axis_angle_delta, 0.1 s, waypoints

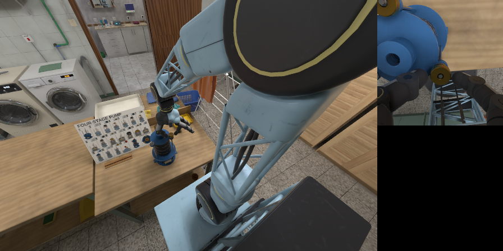R 448 17 1077, 0 0 -100, -21 -98 0, 34, tips 0 -30 176, 30 118 162, 0 27 178, -30 119 161. Base. Camera 8 162 1631, 58 -35 -73, -51 -86 0

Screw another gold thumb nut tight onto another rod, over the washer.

position: 0.1 -0.1 0.0; rotation: 0.01 0.01 1.00 39.5; gripper: 3.3; thumb: 0.0 0.1 0.0; index: 0.0 0.7 -0.5; middle: 0.0 0.0 0.0; ring: 0.0 0.6 -0.4
base: 0.0 0.0 0.0
